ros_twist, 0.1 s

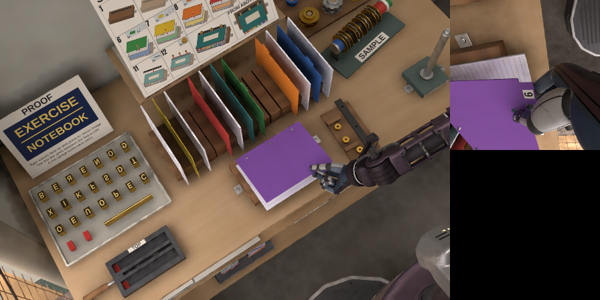R 437 -129 91, 85 48 -22, -25 1 -97, 0, tips 13 34 103, 20 42 105, 5 42 105, -8 35 47, -18 35 43. Base. Camera 140 264 1413, 34 -18 -92, -64 -76 -9

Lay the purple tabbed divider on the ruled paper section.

twist: {linear: {x: -0.001, y: 0.005, z: -0.063}, angular: {x: 0.02, y: 0.08, z: 0.09}}
gripper: {position: 0.000}
thumb: {thumb_x: 0.000, thumb_y: 0.000, thumb_z: 0.000}
index: {index_x: 0.000, index_y: 0.000, index_z: 0.000}
middle: {middle_x: 0.000, middle_y: 0.000, middle_z: 0.000}
ring: {ring_x: 0.000, ring_y: 0.000, ring_z: 0.000}
little: {little_x: 0.000, little_y: 0.000, little_z: 0.000}
cmd_vel: {linear: {x: 0.000, y: 0.000}, angular: {z: 0.00}}
